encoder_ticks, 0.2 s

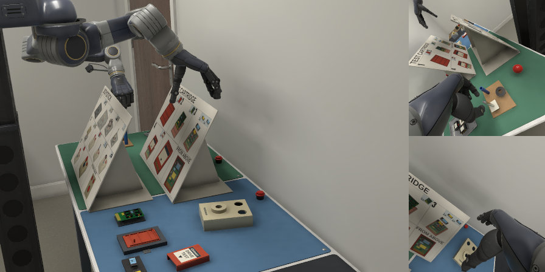R joints -28 96 77 124 -64 -100 -92, 392 -331 322, 0 0 -100, 100 0 0, 96, tips 15 -12 123, 21 106 124, 4 106 125, -13 107 122, -28 104 102. L joints 96 68 -105 102 103 -76 -87, 309 302 118, 0 0 -100, -1 100 0, 12, tips 15 -27 124, 15 -66 125, 6 -44 74, -10 -40 66, -22 -39 59. Torso joints 653. Base. Camera -41 -1546 666, 33 88 -34, 93 -37 -4
1733,3135,2929,3459,1315,907,1004,96,15,-12,123,21,106,124,4,106,125,-13,107,122,-28,104,102,3140,2827,855,3204,3224,1184,1059,12,15,-27,124,15,-66,125,6,-44,74,-10,-40,66,-22,-39,59,653,0,0,2048

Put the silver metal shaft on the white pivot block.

1733,3135,2928,3459,1315,907,1004,96,15,-12,123,21,106,124,4,106,125,-13,107,122,-28,104,102,3143,2808,836,3188,3206,1196,1042,12,15,-28,124,15,-66,125,7,-44,74,-10,-40,66,-21,-39,59,653,0,0,2048
